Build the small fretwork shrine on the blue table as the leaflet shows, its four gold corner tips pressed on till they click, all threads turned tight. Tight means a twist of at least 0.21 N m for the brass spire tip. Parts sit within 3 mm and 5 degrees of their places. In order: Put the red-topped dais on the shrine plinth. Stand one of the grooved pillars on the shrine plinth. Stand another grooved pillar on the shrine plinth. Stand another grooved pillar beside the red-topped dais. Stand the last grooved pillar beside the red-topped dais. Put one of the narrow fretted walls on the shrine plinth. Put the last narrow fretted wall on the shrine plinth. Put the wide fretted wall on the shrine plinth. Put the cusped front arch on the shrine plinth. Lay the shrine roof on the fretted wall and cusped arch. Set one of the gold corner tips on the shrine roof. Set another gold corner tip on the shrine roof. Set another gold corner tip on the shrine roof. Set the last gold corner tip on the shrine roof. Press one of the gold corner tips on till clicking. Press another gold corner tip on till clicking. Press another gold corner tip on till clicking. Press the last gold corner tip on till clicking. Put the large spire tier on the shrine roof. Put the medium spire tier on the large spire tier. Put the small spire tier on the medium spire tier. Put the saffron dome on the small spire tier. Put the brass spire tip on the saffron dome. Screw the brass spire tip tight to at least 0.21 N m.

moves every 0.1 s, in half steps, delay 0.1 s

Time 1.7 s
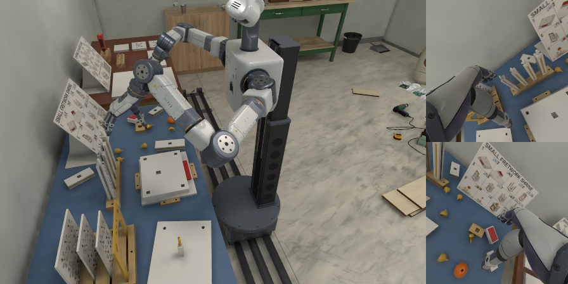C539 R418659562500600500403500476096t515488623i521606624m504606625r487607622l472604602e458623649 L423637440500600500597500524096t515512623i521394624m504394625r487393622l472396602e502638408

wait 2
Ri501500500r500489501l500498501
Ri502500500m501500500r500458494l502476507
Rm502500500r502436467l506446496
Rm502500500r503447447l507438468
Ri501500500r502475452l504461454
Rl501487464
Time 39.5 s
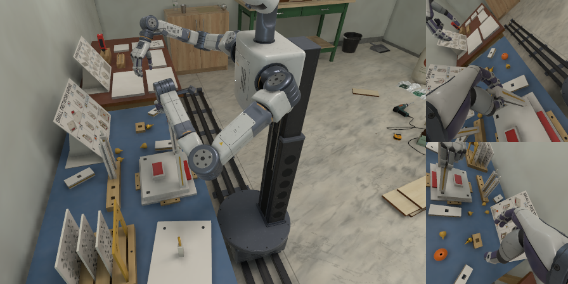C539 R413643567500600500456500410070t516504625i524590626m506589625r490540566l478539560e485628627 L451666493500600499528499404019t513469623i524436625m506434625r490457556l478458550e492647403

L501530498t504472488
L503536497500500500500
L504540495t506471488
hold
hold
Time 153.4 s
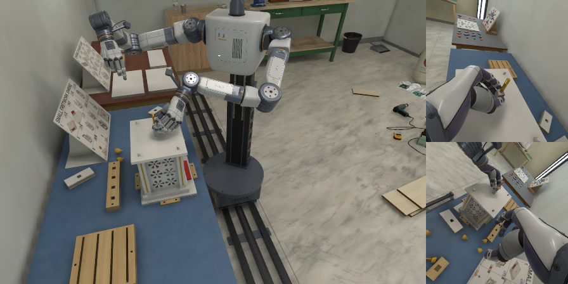C539 R397628528500600500547500412055t515502626i520594627m505551605r490540566l478540559e390627613 L442653464423561481476499597011t516465624i522439625m504438625r487444621l473441609e554643496

Rm501500487
hold
hold
R496522495497502505500t500516502i500489502 L500502500t501492498i499506499m500503499
R494548487497506509500 Lt499500500i500501500m500501500
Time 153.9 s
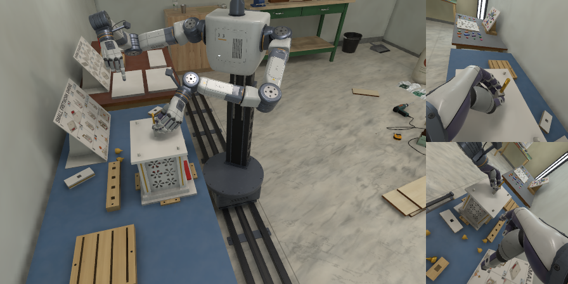C539 R397628528500600500547500412072t515488623i515606624m506544575r490540566l478540559e390627613 L442653464423561481476499597011t516465624i522439625m504438625r487444621l473441609e554643496

R490578480494510514500t500515501i500485501 Lt500502500i500498500m500498500r500498500l500498500
R486598473491512517500t500509500i500488500 L500500500t500504500i500496500m500496500r500495500l500495500
R483610472491512519500t500509500i500489500 L507492502t500510500i500491500m500491500r500488500l501491500
R483612470492512521500t500510500i500489500 L518480505t499510500r500488500l500491500
R484614469490512522500t500508499i500493500m500500499 L531466507t499507500i500495500m500496500r500491500l500490500
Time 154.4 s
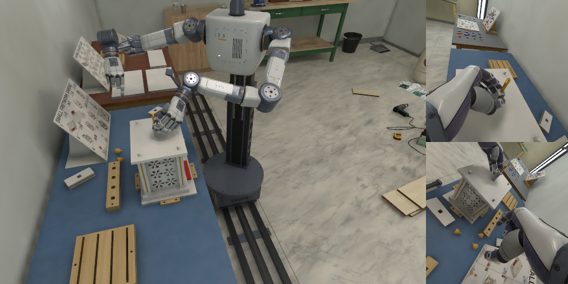C539 R393648522488599495540500408042t515508625i516586626m506544575r490540566l478540559e391631620 L442653464423561481476499597020t516470624i522435626m504434625r487439621l473437609e554643496

R486614469490512522500t500501500i500497500 L542456506500502500500
R486612469492514521500t500502500i500498500 L551448503501506496500i499500500e542474479
R484614469492514523500t500509499i500488498m500500499r500500499 L562446498501512489500e555464475
R484614467492514523500t500502500i500499500m500500501r500500501 L581464490503518482500e576464475
R484614467492514523500 L598486487504522478500e601474480
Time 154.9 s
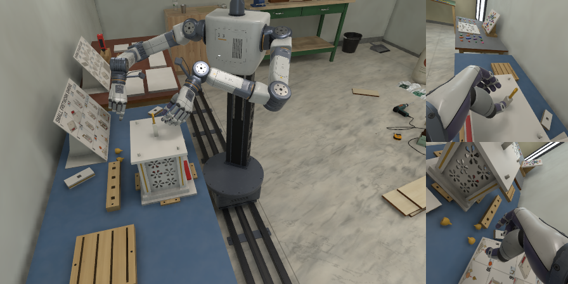C539 R389676514469595491529500404029t515516625i516577625m506544574r490540566l478540559e395641622 L454642466424563485479499598032t515477624i521430626m504430625r487430621l473427609e563638491

R486614467494514523500m500500501r500500501 L611498486503526476500e611476487
R486612469494512523500 L611500486501526477500e613474495
R488592474496510520500 L609500486499526477500e609472503
R490568482496508516500 L605500489499526477500e605470508
R495536489 L605500489499526477500
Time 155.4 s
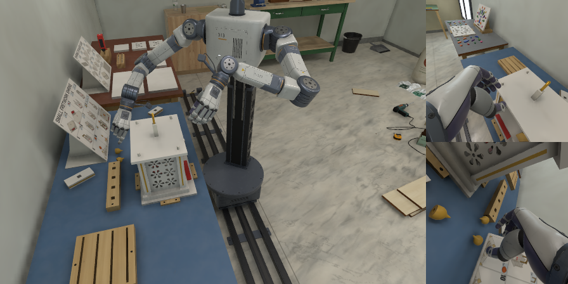C539 R384703507452587491519500402030t515516625i516578626m506544575r490540566l478540559e403657616 L481641463437577500500500600032t515477624i521430626m504430625r487430621l473427609e590632489

L607500489499526475500
L609500488497526476500
L607500489495526476500
L607502489495526476500
L607500489493526477500
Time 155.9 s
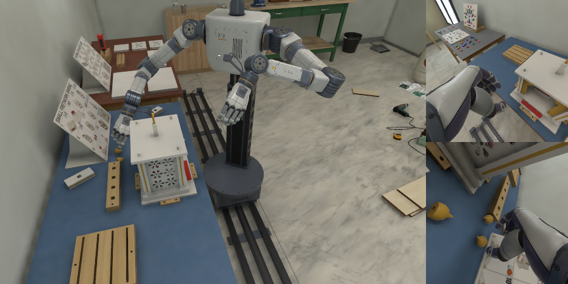C539 R384708505448585491517499401030t515516625i516578626m506544575r490540566l478540559e405660615 L508642461455589510522500598032t515477624i521430626m504430625r487430621l473427609e614625495

L607500489491526478500
R500500500 L605502489491526478500e568470544
L608502491491524478500
L608502491489524478500
L606502491487526479500
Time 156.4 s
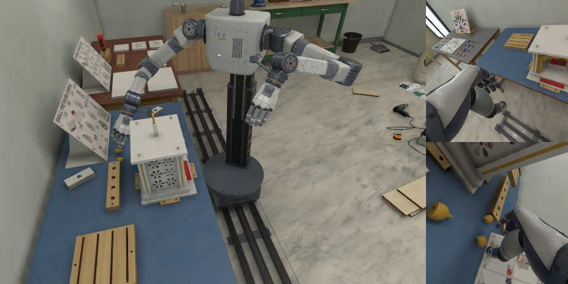C539 R383708505448585491517499401030t515516625i516578626m506544575r490540566l478540559e405660615 L536642458476596511543500590032t515477624i521430626m504430625r487430621l473427609e633618506

L608502491487526479500
L606504491488526481500
L604504492486524481500
L586502495489520484500
L563500496493516490500
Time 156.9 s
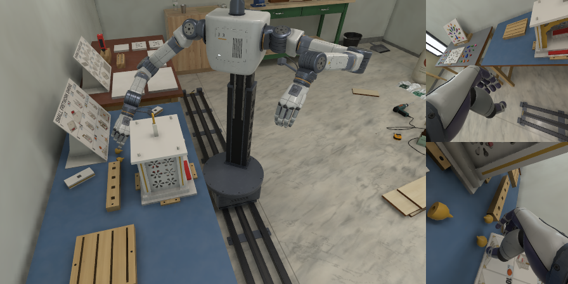C539 R383708505448585490517499401030t515516625i516578626m506544575r490540566l478540559e405660615 L564643456495600503562501579032t515477624i521430626m504430625r487430621l473427609e647613521

L532500497496508495500
hold
L500502500499500498500
hold
hold
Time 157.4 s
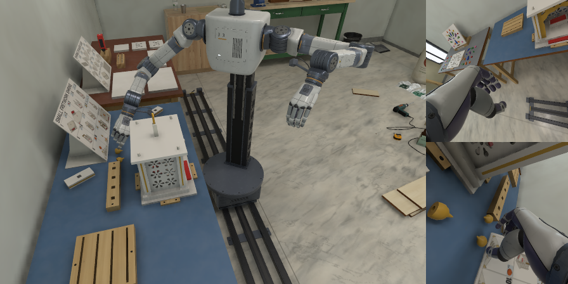C539 R383708505448585491517500401030t515516625i516578626m506544575r490540566l478540559e405660615 L573643455500600500567500574032t515477624i521430626m504430625r487430621l473427609e650611526

R496514501t500505499i500497499m500500499
R490530501501500502500t500509499i500492499m500500498r500500498l500500499
R482548501t500504500i500498500m500500499r500500499l500499500
R477552501t500507499i500494499m500500498r500500498l501500499
R479546500t500507500i500493500m500500501r500500501l501500501
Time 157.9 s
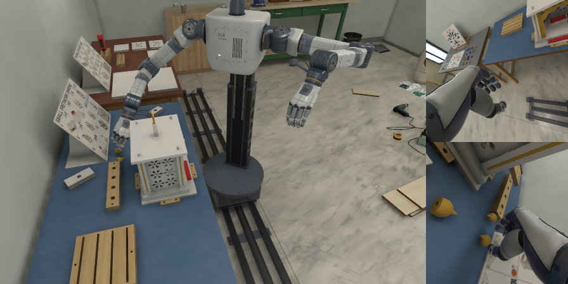C539 R382713505448585491517500401021t515522624i516573625m506544573r490540565l478539559e406661614 L573643456500600500567500574032t515477624i521430626m504430625r487430621l473427609e650611526

R483532499t500501500i500498500
R489516499t500505499i500495499m500500499r500500499l500500499
Rt500502500i500497500m500500501r500500501l500500501
Ri499498501
Rt500500501i500501500m500500501r500500501l500500501
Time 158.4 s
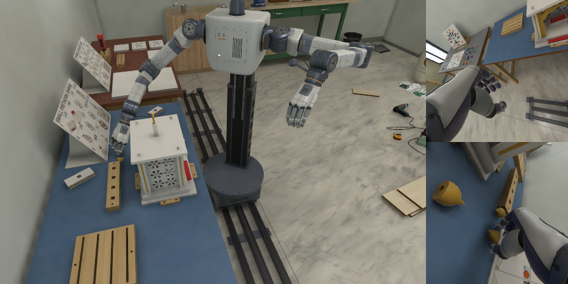C539 R378720505448585491517500401014t515527624i516568624m506544573r490540565l479539558e408663613 L573643456500600500567500574032t515477624i521430626m504430625r487430621l473427609e650611526

Rt501505499i501495499m500500498r500500498l500500498
Rt501510497i502489497m500500497r500500497
Rt501512496i501489497m500500497r500500497l501500497
Rt501513497i501487497m500500497r500500497l501501497
Rm500500497r500500497
